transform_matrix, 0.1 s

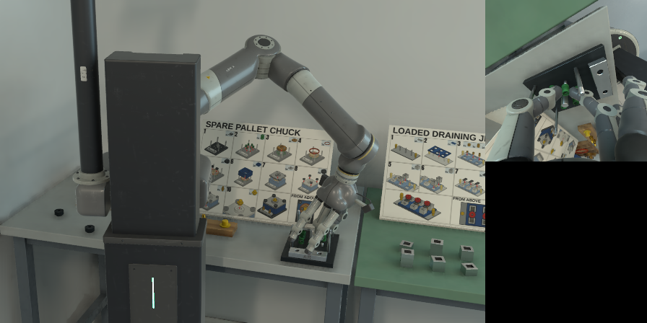R 139 -421 809, 13 23 -97, -76 65 5, 11, tips 0 -19 176, 30 108 170, 0 15 178, -30 105 171. Base. Camera -1437 -229 1575, 94 2 -34, 3 -100 3
matrix: -0.635 -0.761 0.130 0.139 -0.728 0.647 0.227 -0.421 -0.257 0.049 -0.965 0.809; gripper: 0.011; thumb: 0.000 -0.019 0.176; index: 0.030 0.108 0.170; middle: 0.000 0.015 0.178; ring: -0.030 0.105 0.171
base: 0.000 0.000 0.000

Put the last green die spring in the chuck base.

matrix: -0.637 -0.761 0.125 0.139 -0.730 0.647 0.221 -0.420 -0.249 0.050 -0.967 0.805; gripper: 0.000; thumb: 0.000 -0.016 0.175; middle: 0.000 0.009 0.176; ring: -0.030 0.106 0.171
